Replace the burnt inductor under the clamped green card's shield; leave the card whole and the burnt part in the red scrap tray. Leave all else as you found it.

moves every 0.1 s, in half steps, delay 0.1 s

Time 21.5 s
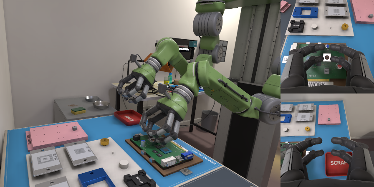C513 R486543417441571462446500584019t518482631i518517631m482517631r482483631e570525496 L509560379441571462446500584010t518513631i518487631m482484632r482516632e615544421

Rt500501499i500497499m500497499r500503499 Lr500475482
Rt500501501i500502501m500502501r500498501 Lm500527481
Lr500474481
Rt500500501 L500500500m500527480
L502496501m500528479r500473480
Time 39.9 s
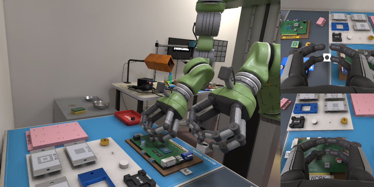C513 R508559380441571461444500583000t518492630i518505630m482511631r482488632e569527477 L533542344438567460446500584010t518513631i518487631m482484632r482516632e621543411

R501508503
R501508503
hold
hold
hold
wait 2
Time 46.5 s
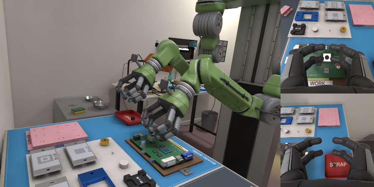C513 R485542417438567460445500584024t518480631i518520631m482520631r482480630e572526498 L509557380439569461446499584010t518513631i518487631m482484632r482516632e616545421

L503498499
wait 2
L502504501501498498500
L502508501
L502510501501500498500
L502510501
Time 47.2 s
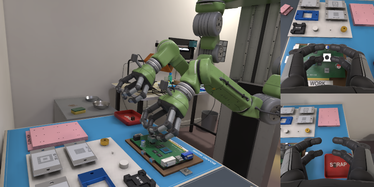C513 R485542417438567460445500584024t518480631i518520631m482520631r482480630e572526498 L509558379439569461446499584010t518513631i518487631m482484632r482516632e615545421

L502508501
L502506501
hold
hold
hold
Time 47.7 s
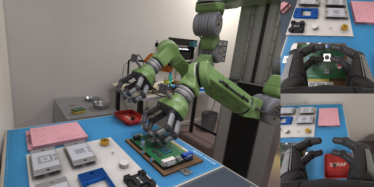C513 R485542417438567460445500584024t518480631i518520631m482520631r482480630e572526498 L509560380440570462446499584010t518513631i518487631m482484632r482516632e616545421

L502508501
L502514501
L502524501
L502532501
L503538499
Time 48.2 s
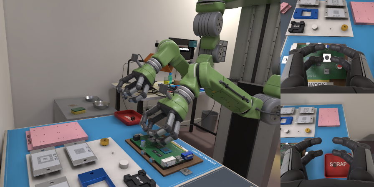C513 R486542418438567459445500584024t518480631i518520631m482520631r482480630e572526498 L508560379439569461446499584010t518513631i518487631m482483631r482516631e616545421

L504542500
L504542500
hold
hold
L506526501m500530480r500471480
L506514501m500530481
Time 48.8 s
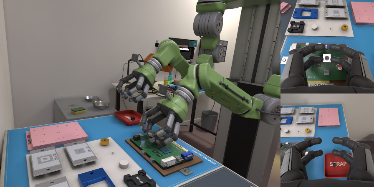C513 R486542418438567459445500584024t518480631i518520631m482520631r482480630e572526498 L508560379439569461446499584010t518513631i518487631m482483630r482517630e616545421

L506506501
L505498503m500529481r500471481
L505494503
L503494502
L503494502m500529480
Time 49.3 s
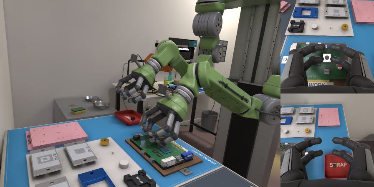C513 R485542417438567460445500584024t518480631i518520631m482520631r482480630e572526498 L509560379440570462446499584010t518513631i518487631m482484631r482516632e616545421

hold
Lr500471479
hold
Lt500503500i500496500m500525480r500474480
Lt500509500i500491500m500520482r500480481
L502498501t500515502i500486500m500514484r500486484
Lt500516501i500485500m500508486r500492486
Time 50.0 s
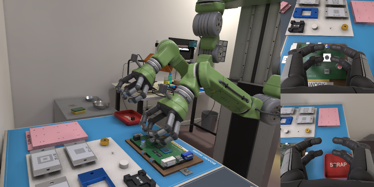C513 R485542417438567460445500584024t518480631i518520631m482520631r482480630e572526498 L508560379440570462446500584020t518518631i518483631m482484631r482516631e616545421

Li500489500m500506488r500494488
Lt500505500m500503491r500496491
Lt500501500m500502495r500498495
L506494501t500500499m500490505r500510505
L503492499m500485510r500516510
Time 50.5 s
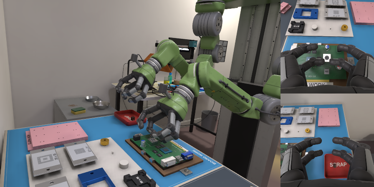C513 R486542418438567459445500584024t518480631i518520631m482520631r482480630e572526498 L509559380439570461446499584046t518531632i518470631m482486620r482514620e616545421

L503478499m500485509r500515509
L507462500
L517440499499498502500
L529426499498498503500
L536420499r500501500
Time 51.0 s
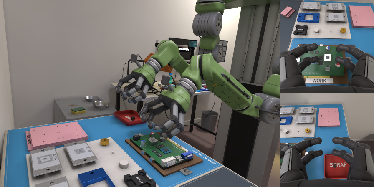C513 R485542417438567460445500584024t518480631i518520631m482520631r482480630e572526498 L510552379439569461446499584046t518531631i518469631m482470630r482530630e615544421

L537426497496500502500
L531442496
L523462498
L513480498499500502500
hold
